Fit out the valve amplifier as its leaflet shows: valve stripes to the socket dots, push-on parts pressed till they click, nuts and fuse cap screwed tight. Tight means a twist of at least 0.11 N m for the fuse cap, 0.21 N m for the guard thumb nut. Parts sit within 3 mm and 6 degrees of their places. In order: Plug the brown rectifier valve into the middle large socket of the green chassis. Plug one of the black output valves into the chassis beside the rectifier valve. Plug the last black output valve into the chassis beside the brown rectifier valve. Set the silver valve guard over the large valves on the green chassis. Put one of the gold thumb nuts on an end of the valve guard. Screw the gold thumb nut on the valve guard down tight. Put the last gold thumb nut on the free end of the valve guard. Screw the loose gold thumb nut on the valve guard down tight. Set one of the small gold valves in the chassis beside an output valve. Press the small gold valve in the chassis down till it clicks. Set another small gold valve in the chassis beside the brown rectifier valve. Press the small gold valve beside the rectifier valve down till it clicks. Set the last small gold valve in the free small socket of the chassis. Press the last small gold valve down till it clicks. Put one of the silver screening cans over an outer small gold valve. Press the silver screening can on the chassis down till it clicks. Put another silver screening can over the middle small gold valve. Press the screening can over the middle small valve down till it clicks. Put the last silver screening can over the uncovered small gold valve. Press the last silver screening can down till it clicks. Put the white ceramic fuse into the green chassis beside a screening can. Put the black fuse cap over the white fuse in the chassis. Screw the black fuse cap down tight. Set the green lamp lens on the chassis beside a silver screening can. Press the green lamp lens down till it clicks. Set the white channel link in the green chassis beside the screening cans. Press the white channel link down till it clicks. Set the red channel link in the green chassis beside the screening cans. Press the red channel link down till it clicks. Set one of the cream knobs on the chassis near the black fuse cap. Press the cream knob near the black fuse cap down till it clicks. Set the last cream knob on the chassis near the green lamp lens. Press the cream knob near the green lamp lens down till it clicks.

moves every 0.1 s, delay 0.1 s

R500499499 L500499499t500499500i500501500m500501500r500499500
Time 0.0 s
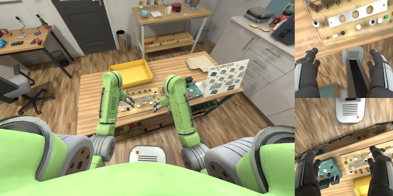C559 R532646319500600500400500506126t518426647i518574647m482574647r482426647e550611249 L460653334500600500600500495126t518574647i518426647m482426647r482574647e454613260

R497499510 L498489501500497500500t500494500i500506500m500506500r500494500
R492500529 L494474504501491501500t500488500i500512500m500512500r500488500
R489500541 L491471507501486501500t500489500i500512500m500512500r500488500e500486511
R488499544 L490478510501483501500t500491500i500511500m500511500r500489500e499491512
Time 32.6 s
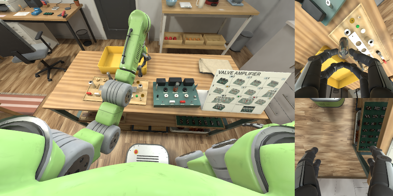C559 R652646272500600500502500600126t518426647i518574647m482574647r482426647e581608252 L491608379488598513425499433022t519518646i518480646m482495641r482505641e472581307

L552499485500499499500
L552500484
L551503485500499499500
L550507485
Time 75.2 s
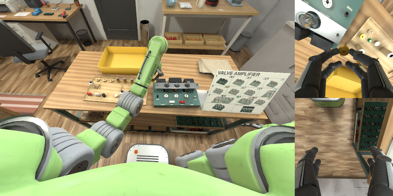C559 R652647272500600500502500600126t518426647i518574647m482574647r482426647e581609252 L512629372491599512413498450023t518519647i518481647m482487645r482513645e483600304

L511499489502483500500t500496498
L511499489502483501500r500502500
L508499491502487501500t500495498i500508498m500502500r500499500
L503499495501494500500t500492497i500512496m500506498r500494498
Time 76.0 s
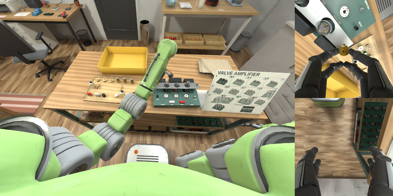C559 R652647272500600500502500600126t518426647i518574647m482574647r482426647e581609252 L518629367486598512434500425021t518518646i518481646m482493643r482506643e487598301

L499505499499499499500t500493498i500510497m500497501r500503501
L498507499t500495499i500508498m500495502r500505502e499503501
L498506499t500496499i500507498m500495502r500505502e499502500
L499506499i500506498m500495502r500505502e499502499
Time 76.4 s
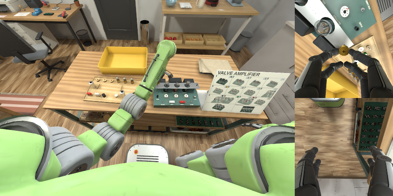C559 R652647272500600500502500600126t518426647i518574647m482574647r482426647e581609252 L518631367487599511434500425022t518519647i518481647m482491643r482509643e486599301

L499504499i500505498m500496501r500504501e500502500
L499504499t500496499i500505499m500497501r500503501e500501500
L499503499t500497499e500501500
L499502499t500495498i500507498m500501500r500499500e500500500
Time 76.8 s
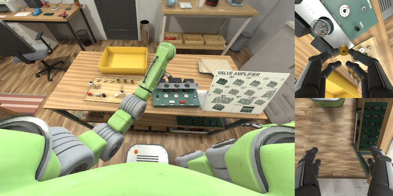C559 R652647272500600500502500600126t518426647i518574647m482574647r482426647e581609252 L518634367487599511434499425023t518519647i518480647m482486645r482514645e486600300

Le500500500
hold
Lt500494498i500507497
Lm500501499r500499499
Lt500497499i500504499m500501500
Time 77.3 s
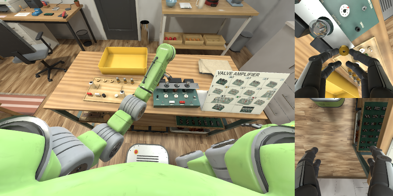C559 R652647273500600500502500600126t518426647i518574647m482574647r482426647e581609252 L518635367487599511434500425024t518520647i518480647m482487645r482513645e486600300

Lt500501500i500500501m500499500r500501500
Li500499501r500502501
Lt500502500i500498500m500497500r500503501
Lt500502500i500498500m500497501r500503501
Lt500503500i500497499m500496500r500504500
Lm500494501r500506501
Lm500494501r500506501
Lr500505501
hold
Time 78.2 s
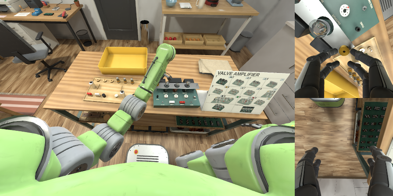C559 R652647272500600500502500600126t518426647i518574647m482574647r482426647e581609252 L518635367487599511434500425031t518523647i518477646m482480646r482519646e486600300

Lm500498500r500502500
L499500499i500501500
L503501496r500501500
L509500490
L512499494
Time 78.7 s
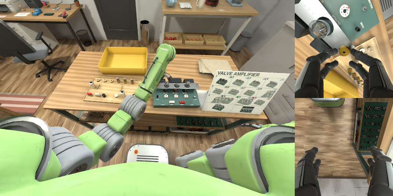C559 R652647272500600500502500600126t518426647i518574647m482574647r482426647e581609252 L518636367487599511434500425031t518523647i518477646m482477646r482522646e486601300

L511499506
L505499511
L494499505
L487499503t500496499
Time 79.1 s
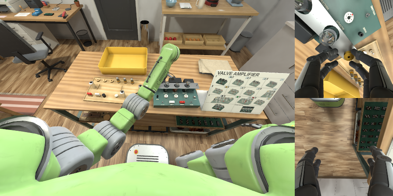C559 R652647273500600500502500600126t518426647i518574647m482574647r482426647e581609253 L523636368487599510434499425034t519527648i518477646m482477646r482522646e489599302

L485500506t499495498
L488499510t499494498
L493499513t499492498
L494499508
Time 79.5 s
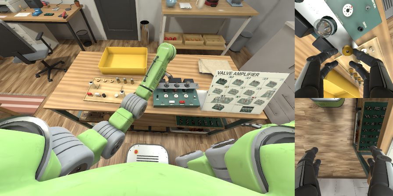C559 R652647273500600500502500600126t518426647i518574647m482574647r482426647e581609253 L518636370487599510434499425034t519528647i518477646m482477646r482522646e487600303

L489499497t500490498
L486498487
L486498481t500497499
L493499484t500503501
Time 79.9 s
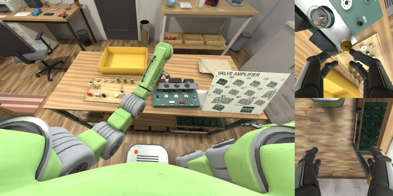C559 R652648272500600500502500600126t518426647i518574647m482574647r482426647e581609252 L514636369487599511434500425026t518519646i518477646m482477646r482522646e484601301

L503500493t500504501
L510501496t500504501
L512500492i500506499
L509499488i500506499
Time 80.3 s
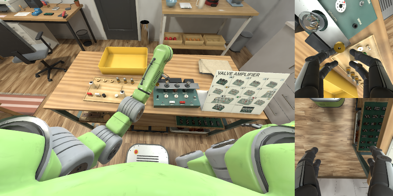C559 R652647272500600500502500600126t518426647i518574647m482574647r482426647e582609252 L515636366487599511435500424033t518522646i518473647m482477646r482522646e484602299

L504499485i500508498
L504500490i500509498
L509500501i500511498
L512500511i500510498
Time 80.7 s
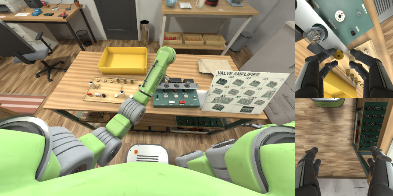C559 R651647272500600500502500600126t518426647i518574647m482574647r482426647e581609252 L518636362487599511434500424034t518523646i518473647m482477646r482522646e485602296

L512499517i500504499
L505499513i500497500
L494499505i500495501
L487499502
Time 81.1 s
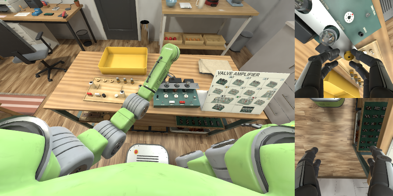C559 R652647272500600500502500600126t518426647i518574647m482574647r482426647e581609252 L523636368487599510434499425029t518527647i518481646m482477646r482522646e489600302

L485499506t500495499
L488500510
L493500513t500493499
L494499508t499492498
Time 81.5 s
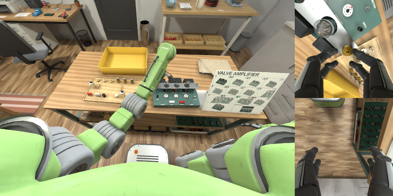C559 R652647273500600500502500600126t518426647i518574647m482574647r482426647e581609253 L518636370487599510434499425034t519528647i518477646m482477646r482522646e487601303

L489499497t499490498
L486499487
L486498482t500497499
L492498484t500503500
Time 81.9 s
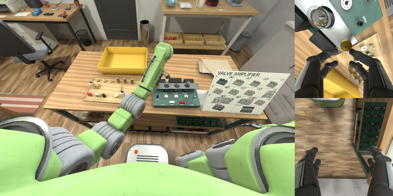C559 R652648272500600500502500600126t518426647i518574647m482574647r482426647e581609252 L514636369487599511434500425026t518519646i518477646m482477646r482522646e484602301

L503500492t500504501
L510501496
L512500493i500506499
L509500488i500507498
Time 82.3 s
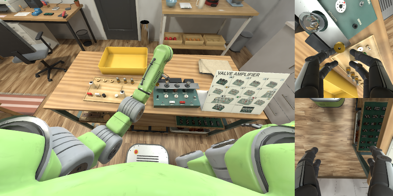C559 R652647272500600500502500600126t518426647i518574647m482574647r482426647e582609252 L515636366487599511435500424034t518522646i518472647m482477646r482522646e484602299

L504499485i500508498
L504499490i500509498
L509500501i500511498
L512500511i500510498
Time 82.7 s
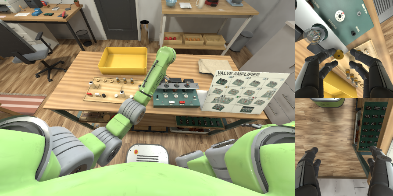C559 R651647272500600500502500600126t518426647i518574647m482574647r482426647e581609252 L518636362487599511434500425033t518523647i518473647m482477646r482522646e485603297

L512499516i500503499
L505499513i500497501
L494499505
L487499502t500496499i500496501
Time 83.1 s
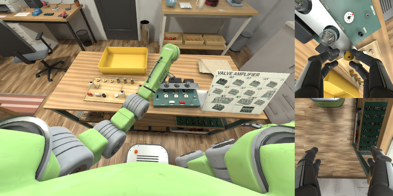C559 R652647272500600500502500600126t518426647i518574647m482574647r482426647e581609252 L523636367487599510434499425029t518526647i518481645m482477646r482522646e489600302

L485500506
L488500511t500495499
L493499513t500493499
L494499508
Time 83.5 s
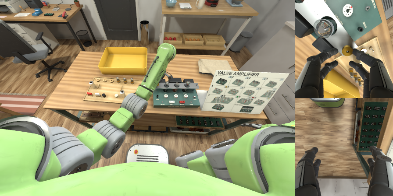C559 R652647273500600500502500600126t518426647i518574647m482574647r482426647e581609253 L519636370487599510434499425034t519528647i518477647m482477646r482522646e487601304

L489499497t500490498
L486499487
L486498481t500497499
L493499484t500503500
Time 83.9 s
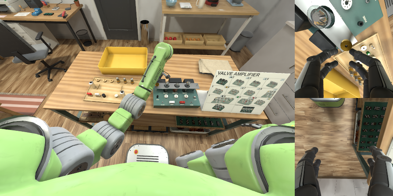C559 R652648272500600500502500600126t518426647i518574647m482574647r482426647e581609252 L514636370487599511434500425026t519519646i518477647m482477646r482522646e484602301

L503500492t500504501
L508500498
L506500498i500506499
Li500506499
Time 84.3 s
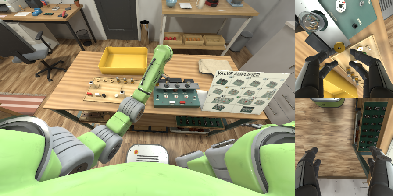C559 R652647272500600500502500600126t518426647i518574647m482574647r482426647e582609252 L515636366487599511435500424034t519522647i518473647m482477646r482522646e484603299

Li500506499
Li500507498
Li500508498
L502500495
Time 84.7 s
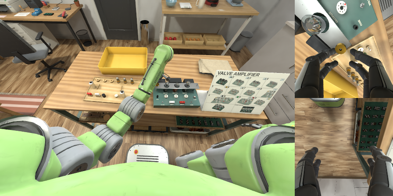C559 R652647272500600500502500600126t518426647i518574647m482574647r482426647e581609252 L515636366487599511435500424033t519523647i518473647m482477646r482522646e484603299

L506500492i500509498
L506500488i500510498
L503499485i500511497
L505499492i500512497e502496497
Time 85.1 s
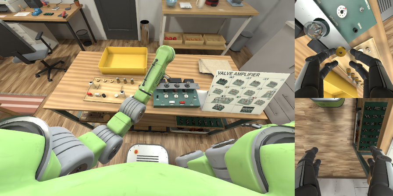C559 R652647272500600500502500600126t518426647i518574647m482574647r482426647e581609252 L517636364487599511435500424034t519523647i518472648m482477646r482522646e485603297

L510500503i500514496e507491506
L512500512e510489512
L511500516i500501500e509488514
L503499512i500494502e504492509
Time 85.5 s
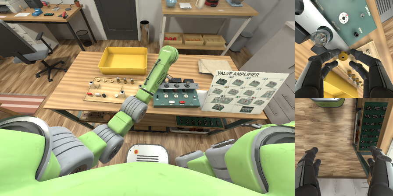C559 R652647273500600500502500600126t518426647i518574647m482574647r482426647e581609253 L521636365487599511434499425022t519523647i518484644m482477646r482522646e487600299

L493499504i500493502e497499502
L487499503t499496499i500494502e493503500
L485499507t499496499i500497501e494502503
L488499511t498495498e498499506
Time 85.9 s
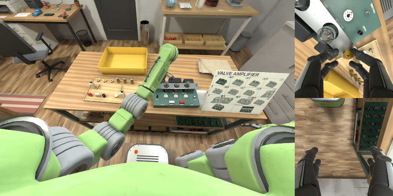C559 R651648273500600500502500600126t518426647i518574647m482574647r482426647e581609253 L520636368487599510434499425031t519526647i518479646m482477646r482522646e487599301

L494499513t499493498e500496508
L493499506t499492498e498499504
L488499495t500491498e493504495
L486499486
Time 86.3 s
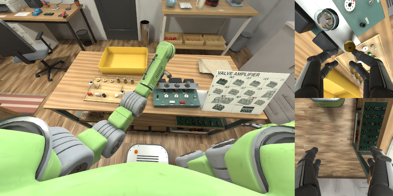C559 R652647273500600500502500600126t518426647i518574647m482574647r482426647e581609252 L517636372487599510434499425031t518525647i518478647m482477646r482522646e486598303

L487498481t501500500
L495499486t500503501
L505500494t500504501
L511501496
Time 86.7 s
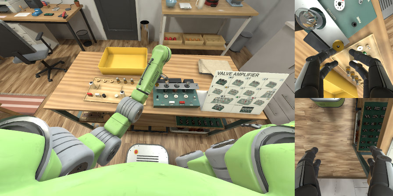C559 R652648272500600500502500600126t518426647i518574647m482574647r482426647e581610252 L513636367487598512434500425032t518520646i518473648m482477646r482522646e482601298

L513500492i500506498
L509499487i500507498
L504499485i500508498
L504499493i500509497
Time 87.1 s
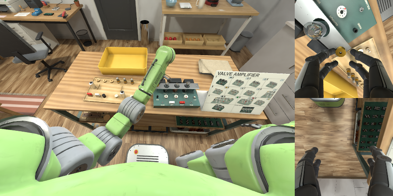C559 R652648272500600500502500600126t518426647i518574647m482574647r482426647e581610252 L517636364487599511435500424035t518523646i518472648m482477646r482522646e484601296

L509500504i500510497
L512500513i500509497
L512499517i500502500
L504499512i500497501
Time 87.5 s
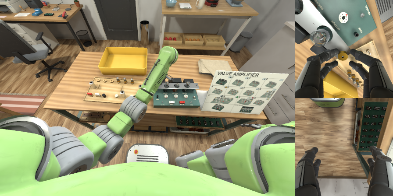C559 R652648273500600500502500600126t518426647i518574647m482574647r482426647e581610253 L521637365487599511434499425026t518523646i518481645m482477646r482522646e487600299

L493499503i500496502
L486499502t500495499
L485500507t500495499i500498501
L489499511t500494499
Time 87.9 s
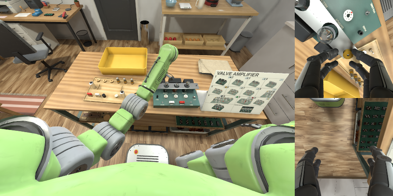C559 R651648273500600500502500600126t518426647i518574647m482574647r482426647e581610253 L520636368487599510434499425032t519526647i518478646m482477646r482522646e487600301

L494499513
L493499506t499492498
L489499495t499491498
L486499486t500493498
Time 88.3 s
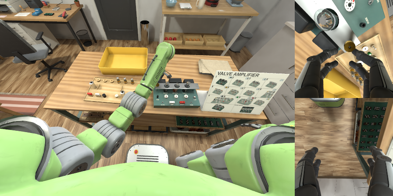C559 R652648273500600500502500600126t518426647i518574647m482574647r482426647e581610252 L517637372487599510434499425032t519525647i518477647m482477646r482522646e486599303

L487498482t500499500
L495499486t500503501
L505500494t500504501
L511501495i500505499
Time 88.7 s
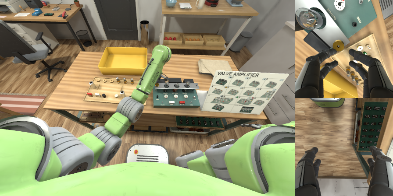C559 R652648272500600500502500600126t518426647i518574647m482574647r482426647e581610252 L513636367487598512434500424031t518520646i518473648m482477646r482522646e483602298

L512500492i500506498
L509500488i500507498
L504499485i500508498
L505499492i500509498
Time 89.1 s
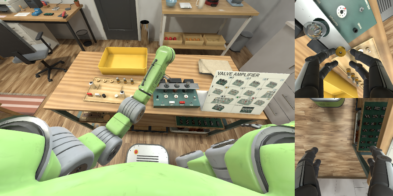C559 R652648272500600500502500600126t518426647i518574647m482574647r482426647e581610252 L517637364487599511435500424035t518523646i518472647m482477646r482522646e484602297

L509500504i500510498
L512499513i500509498
L511499516i500501500
L503500512i500497501
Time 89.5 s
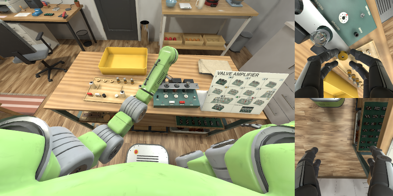C559 R652648273500600500502500600126t518426647i518574647m482574647r482426647e581610253 L521636365487599511434499424026t518523646i518481646m482477646r482522646e487601299

L493499504
L487499503i500497501
L485500507t499496499
L488500511t499495499
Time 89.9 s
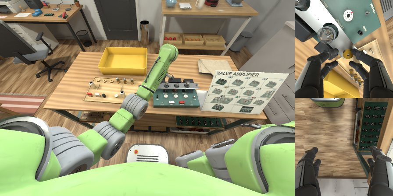C559 R651648273500600500502500600126t518426647i518574647m482574647r482426647e581610253 L520636368487599510434499425032t519527647i518478646m482477646r482522646e487600302

L494500513t499493499i500499500
L494499506t500492499
L489499495t500491498
L486499485t500493498
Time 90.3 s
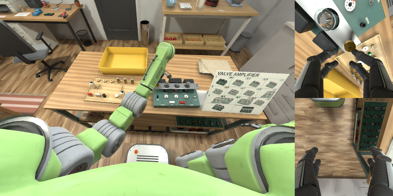C559 R652648273500600500502500600126t518426647i518574647m482574647r482426647e581610252 L517637372487599510434499425032t518525647i518477647m482477646r482522646e487600303

L486498481t500499499
L494499486t500503501
L505500494
L508500498t500503501i500505499
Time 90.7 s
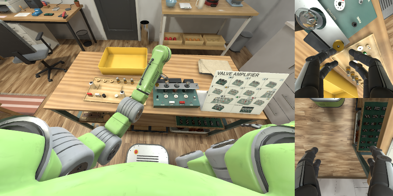C559 R652648272500600500502500600126t518426647i518574647m482574647r482426647e581610252 L513636367487599512434500425032t518520646i518472648m482477646r482522646e483602298

L505500498i500506499e500485496
Li500507499e498486495
Li500507498e497486495
hold
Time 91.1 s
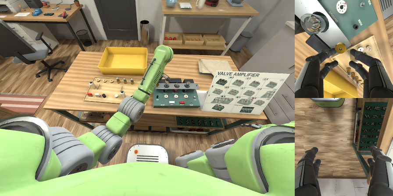C559 R652648272500600500502500600126t518426647i518574647m482574647r482426647e581610252 L515636366487598511435500424033t518523647i518474647m482477646r482522646e484602298

Li500508498
Li500509498
L503500495i500509498
L507500491i500510497
